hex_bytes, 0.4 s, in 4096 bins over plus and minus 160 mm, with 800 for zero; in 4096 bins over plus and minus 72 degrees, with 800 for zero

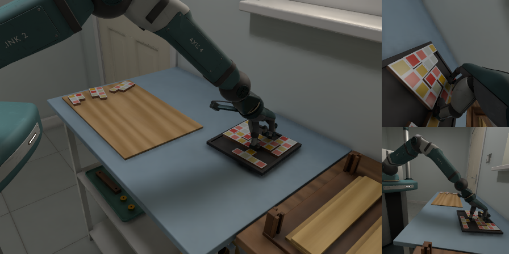R 221 503 739, 18 97 -19, 73 -1 68, 28, tips 16 18 107, 16 76 108, 6 45 62. Base. Camera 518, 1 52 86, 100 -2 0

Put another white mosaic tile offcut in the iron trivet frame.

8077F682A8017FF7F9DE07FB7DF80B7F5824812800800800800800800
